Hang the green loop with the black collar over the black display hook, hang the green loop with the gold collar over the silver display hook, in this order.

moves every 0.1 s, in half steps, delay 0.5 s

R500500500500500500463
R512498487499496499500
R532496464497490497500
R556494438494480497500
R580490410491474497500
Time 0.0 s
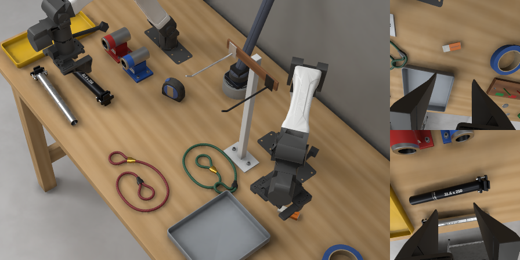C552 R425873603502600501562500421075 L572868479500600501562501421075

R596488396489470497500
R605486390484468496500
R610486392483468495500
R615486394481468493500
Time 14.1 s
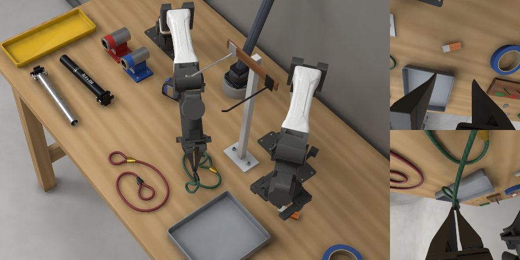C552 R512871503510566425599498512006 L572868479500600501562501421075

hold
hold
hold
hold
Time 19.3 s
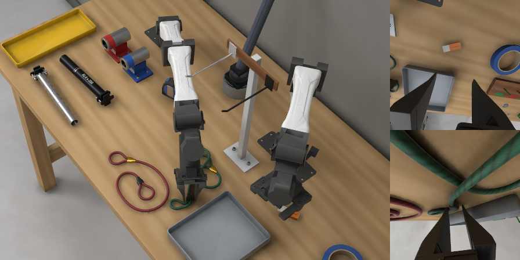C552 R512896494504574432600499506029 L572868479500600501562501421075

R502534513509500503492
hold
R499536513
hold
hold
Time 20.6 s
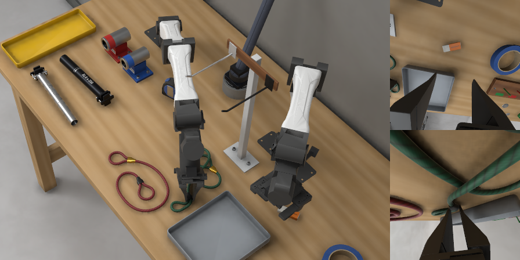C552 R511895495504573432600500505019 L572868479500600501562501421075

R504374435446472542500
R504370435445476544500
R503372439443480545500
R500376445443484545500
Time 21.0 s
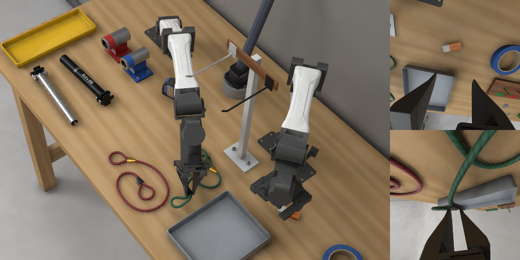C552 R511882491504563422599509513019 L572868479500600501562501421075

R497382451443488545500
R495390453442492544500
R495402462442498544500
R496414469442500544500
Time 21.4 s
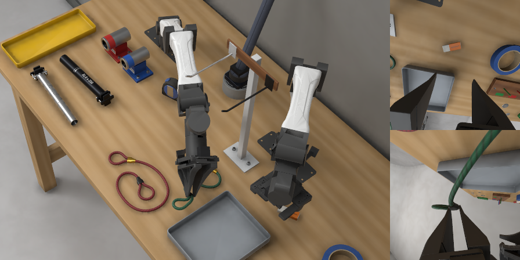C552 R511865480505540409590539522019 L572868479500600501562501421075

R498426479445502544500
R500432489446502542500
R506430500446502542500
R513422512445502544500
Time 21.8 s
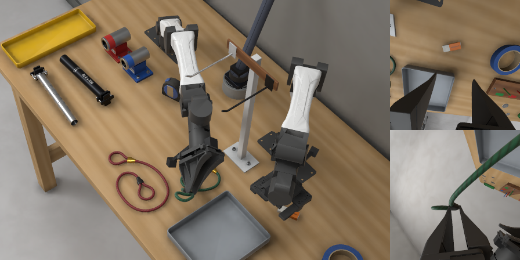C552 R510846472505510401574566510019 L572868479500600501562501421075

R516412524446502545500
R521400536445502547500
R525388546445502547500
R527384556443504545500
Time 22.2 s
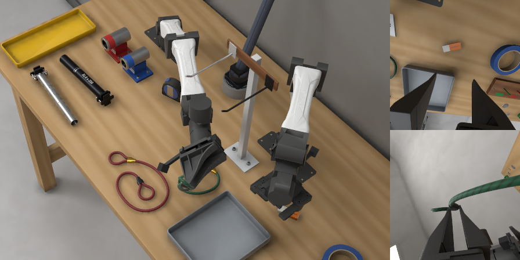C552 R509831468505478403555582484019 L572868479500600501562501421075

R531398560452506539500
R534422560460506531500
R527454547476504519500
R528474537
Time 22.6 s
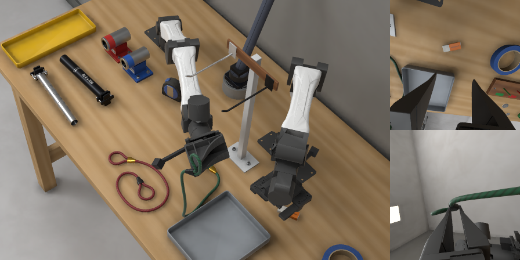C552 R511817472514452413531585458019 L572868479500600501562501421075

R521480528
hold
hold
hold
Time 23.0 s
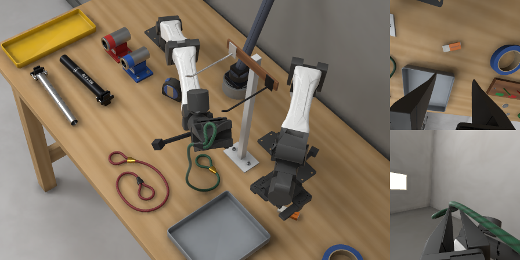C552 R517803481524436427512576436019 L572868479500600501562501421075

hold
hold
hold
hold
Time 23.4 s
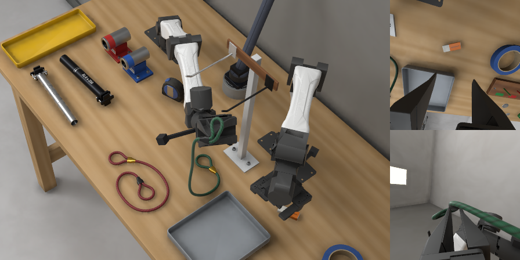C552 R520803484525435428510576435019 L572868479500600501562501421075

hold
hold
hold
hold
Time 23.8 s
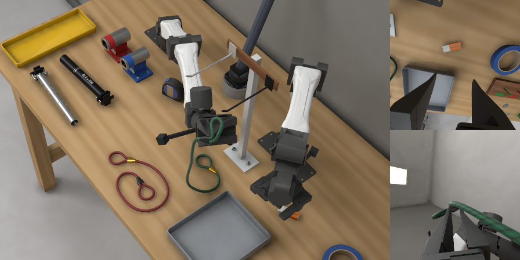C552 R520803483525435428510576435019 L572868479500600501562501421075

hold
hold
hold
hold
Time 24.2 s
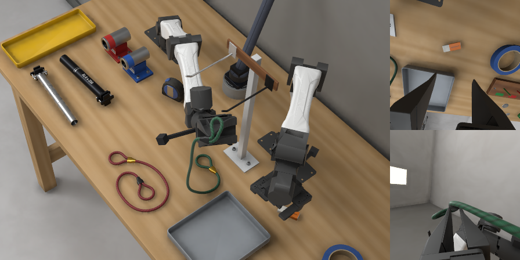C552 R520803483525435428510576435019 L572868479500600501562501421075

hold
R503474523489502500500
R504468534486504500500
R504466542483504500500
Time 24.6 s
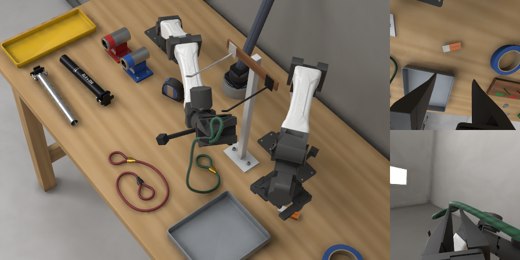C552 R520803483525435428510576435019 L572868479500600501562501421075

R505468547483504498500
R505472541486504498500
R504478531490504499500
R502482521
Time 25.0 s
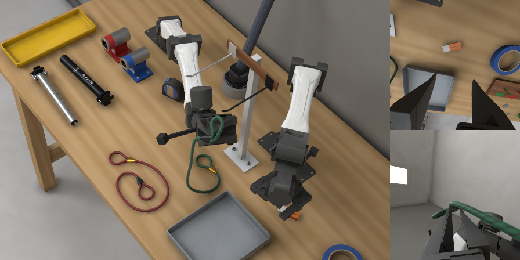C552 R520802484525434429509575434019 L572868479500600501562501421075

R500486514494500500500
hold
hold
R505486510
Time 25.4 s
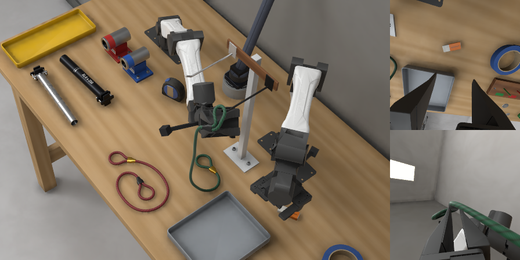C552 R521799490523429433508570429019 L572868479500600501562501421075

hold
R506494511
R510500515
R517506519
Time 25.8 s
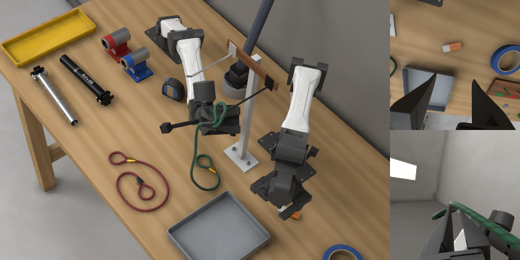C552 R521798491523428434507569428019 L572868479500600501562501421075

R523510525
R528508529496496502500
R530506529496488502500
R536500529494478503500
R542494529493470504500
R540490524494468506500
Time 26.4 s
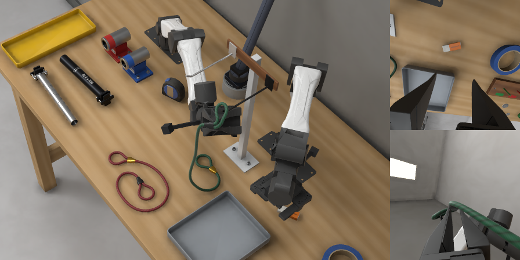C552 R523800492524428434508569428019 L572868479500600501562501421075

R533490520494474506500
R526490516494482503500
hold
R505488510
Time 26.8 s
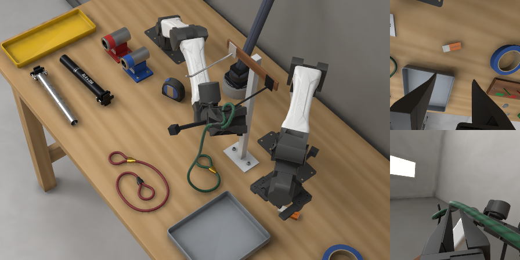C552 R528804496528429436511569428019 L572868479500600501562501421075

R503490508497498500500
hold
hold
hold
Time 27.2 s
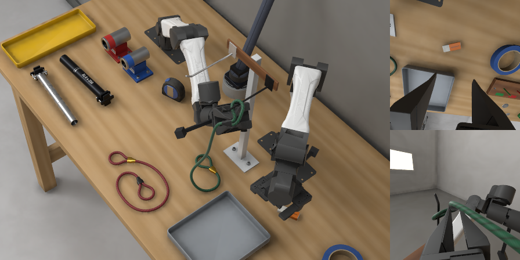C552 R534804498540429442520568430019 L572868479500600501562501421075

R502490507497498500520
hold
hold
hold
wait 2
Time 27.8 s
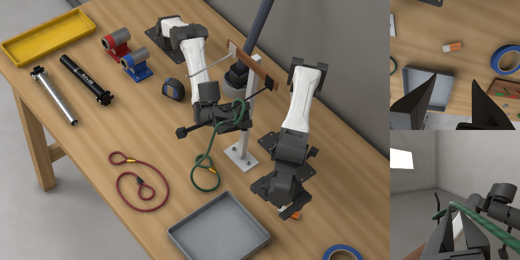C552 R534804498541429443520568429019 L572868479500600501562501421075

hold
hold
hold
hold
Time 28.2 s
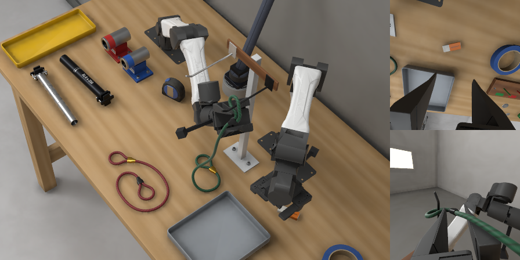C552 R534804498541429443520568430039 L572868479500600501562501421075

hold
hold
hold
hold
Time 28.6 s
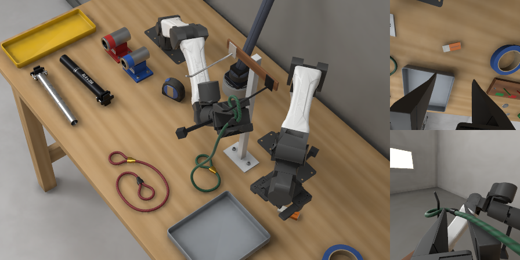C552 R534804498541429443520568429039 L572868479500600501562501421075

hold
hold
hold
hold
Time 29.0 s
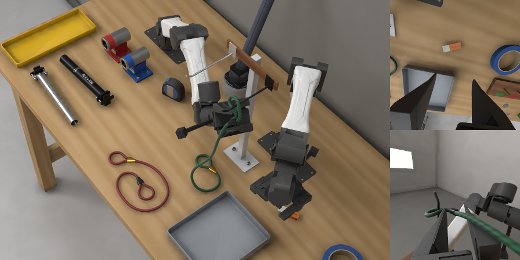C552 R534804498541429443520568429039 L572868479500600501562501421075

hold
hold
hold
hold
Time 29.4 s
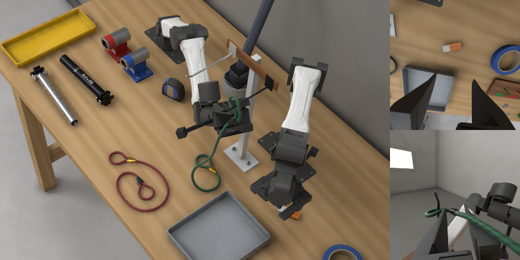C552 R534804498541429443520568429039 L572868479500600501562501421075

hold
hold
hold
hold
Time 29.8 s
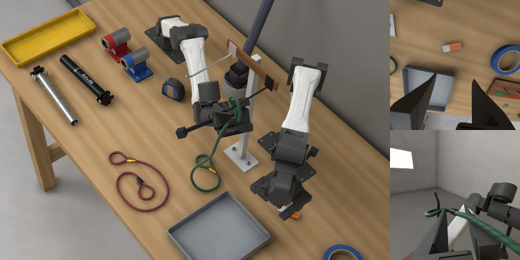C552 R534804498541429443520568429039 L572868479500600501562501421075

hold
hold
hold
hold
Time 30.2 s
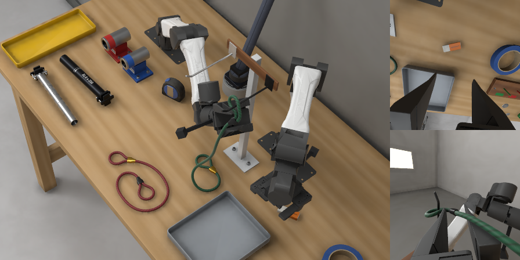C552 R534804498541429443520568429039 L572868479500600501562501421075

hold
hold
hold
hold
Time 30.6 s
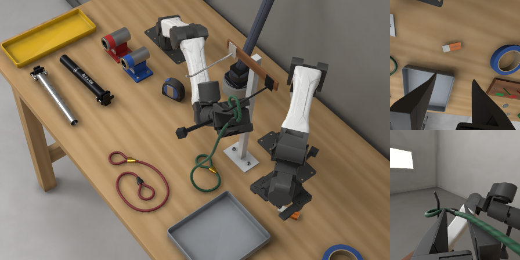C552 R534804498541429443520568429039 L572868479500600501562501421075

R493504513506500506504
R482520522517502514500
R475538535527500523500
R463548539535500527500
R445560525543500524500
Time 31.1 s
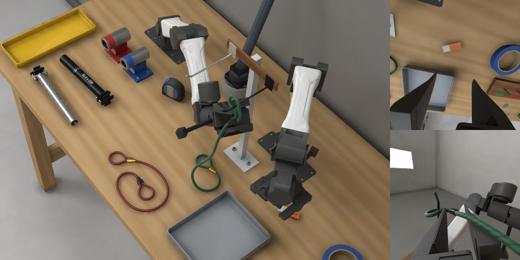C552 R534804498541429443520568429039 L572868479500600501562501421075

R432576502554500516500
R417590474565500504500
R410602456578500494500
R404602459584500484500
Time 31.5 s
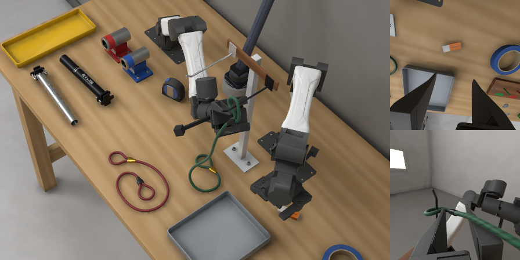C552 R532808500545437437516575436043 L572868479500600501562501422075

R407596473586502477500
R414584492584506472500
R422572509581508470500
R436562527580510468500
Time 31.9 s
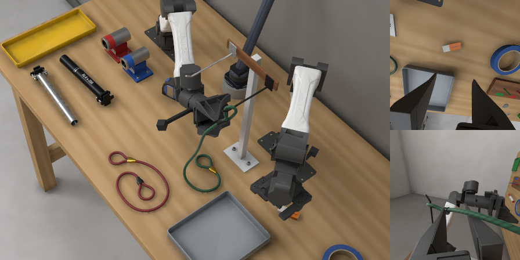C552 R522819502551463422508592461043 L572868479500600501562501421075

R450556544578510467500
R466550562577512465500
R482546574578514464500
R498542584577518465500
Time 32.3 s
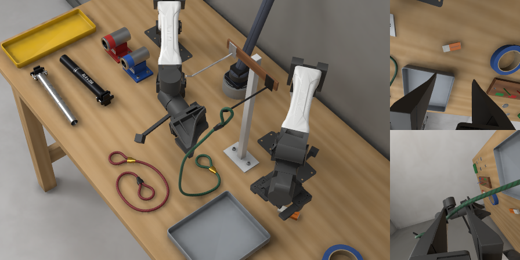C552 R507838496548499412519598510043 L572868479500600501562501421075

R514538587577522468500
R528542584578528472500
R549550577576532478500
R575572555570534490500
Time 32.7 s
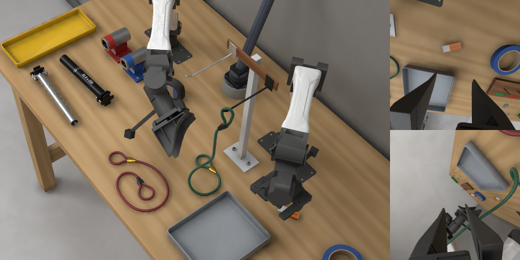C552 R498850502547532417539577551043 L572868479500600501562501421075

R593594536562534498500
R602608511550530509500
R602610497533526515500
R587594489519520515500
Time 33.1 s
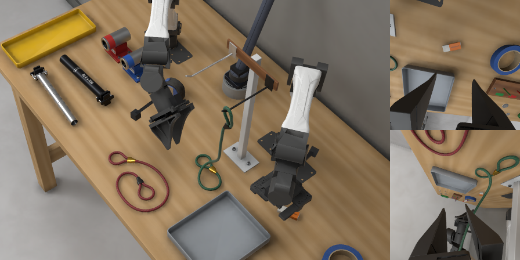C552 R499858517546558433558537573043 L572868479500600501562501421075

R570574490510514512500
R545544490
hold
hold
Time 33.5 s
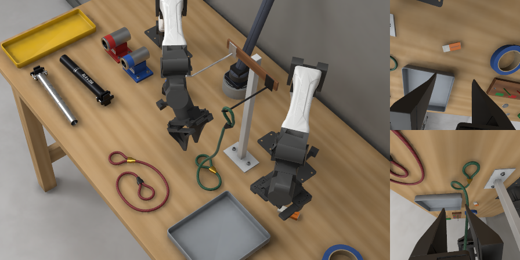C552 R513872523538578450573508568043 L572868479500600501562501421075

hold
hold
hold
R496484504
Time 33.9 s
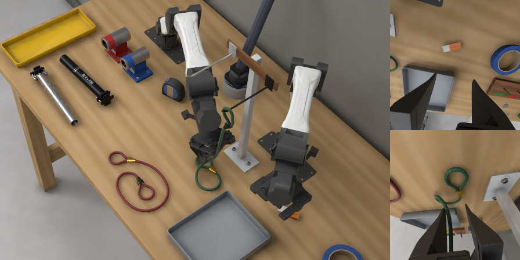C552 R526885522527585455579508561043 L572868479500600501562501422075

R490468513500502503500
R488470530
R481486540500500503500
R488524539501498501500
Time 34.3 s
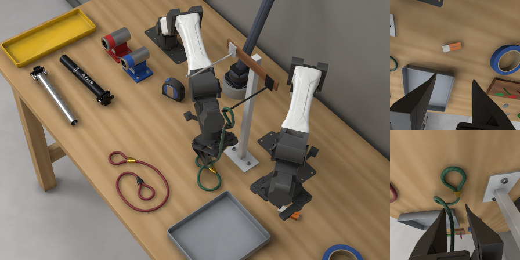C552 R527886522527585455578508562043 L572868479500600501562501421075

R495558526503496503500
R504570501506496503500
R509558484506496503500
R519542466
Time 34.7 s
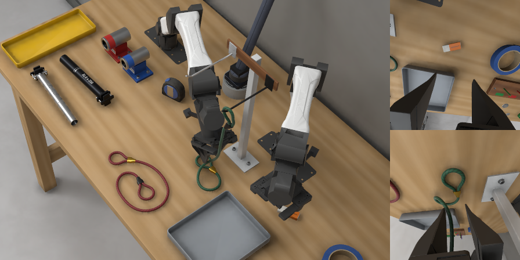C552 R525883524526586455579508561043 L572868479500600501562501422075

R527530457501498501500
R523532470504500501500
R514536488507500501500
R503530503
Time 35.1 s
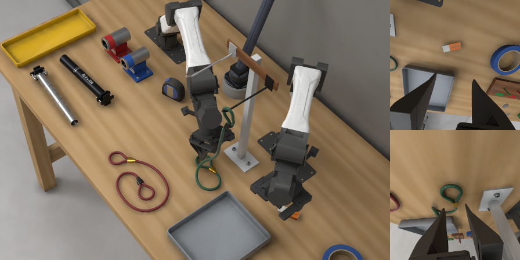C552 R525890529526587458577508563043 L572868479500600501562501421075

R503524506506500503500
R506524506
hold
hold
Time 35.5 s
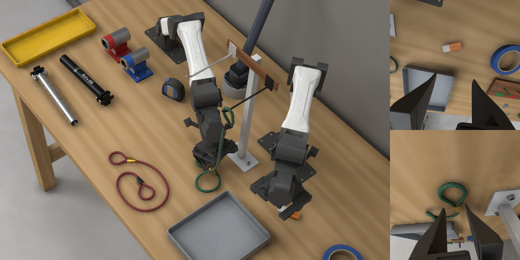C552 R528896522526587459577508564043 L572868479500600501562501421075

hold
R502524504504500501471
hold
hold
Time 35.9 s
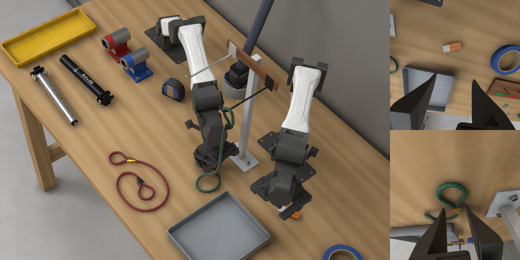C552 R528897522525588460577507564043 L572868479500600501562501421075

hold
hold
R502524504504500501493
hold
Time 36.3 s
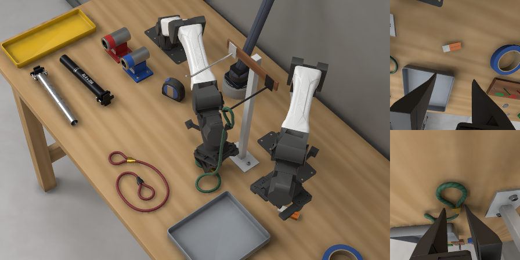C552 R528897522525588460577507563029 L572868479500600501562501421075

R503524506504500501504
hold
R500524506
hold
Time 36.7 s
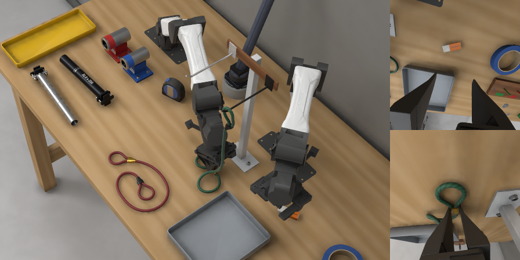C552 R529897522525588460577507564018 L572868479500600501562501421075

hold
hold
R493500510
R485474513501502501500
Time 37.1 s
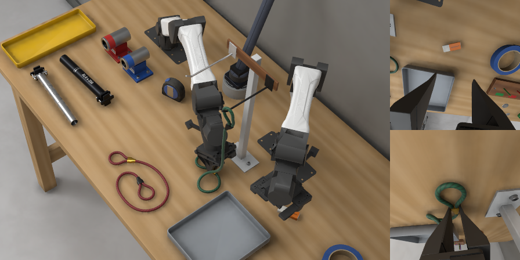C552 R529896522525588460577507564018 L572868479500600501562501421075

R474438516498508496500
R455402510490518490500
R436384495481536482500
R425384484473550477500
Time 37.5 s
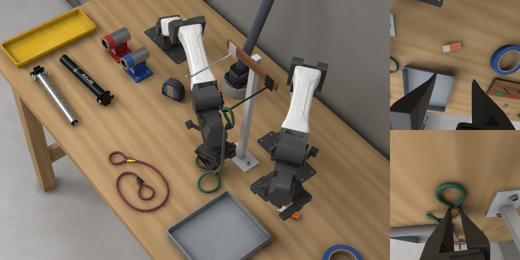C552 R529897522525588460577507564018 L572868479500600501562501421075

R422396478467556471500
R420404479462558470500
R420406482460556470500
R425402484454554470500
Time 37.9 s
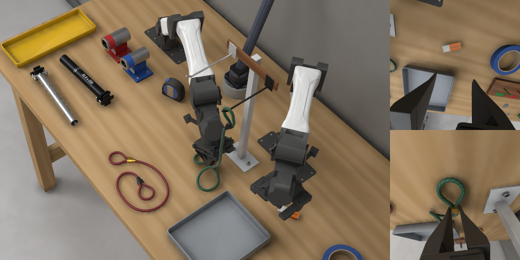C552 R525890524525588459580505560018 L572868479500600501562501421075

R429394485450550472500
R435388488446548473500
R442382489441544475500
R449378493437540476500
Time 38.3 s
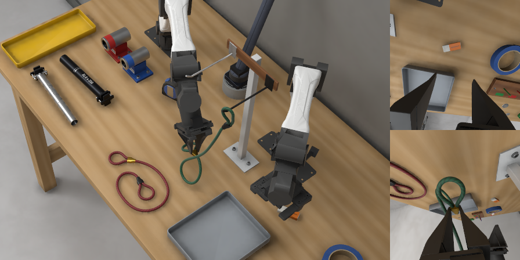C552 R512872521521575437594501533018 L572868479500600501562501421075

R459374500436538478500
R468370505433536478500
R469366509431534476500
R478364515430530475500
